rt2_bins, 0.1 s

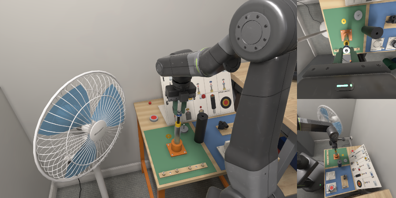R 356 -279 242, 0 0 -100, -77 -64 0, 23. Base. Camera 167 347 765, 38 -72 -58, -89 -45 -3

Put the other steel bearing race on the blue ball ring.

0 128 128 128 128 128 128 109 128 128 128
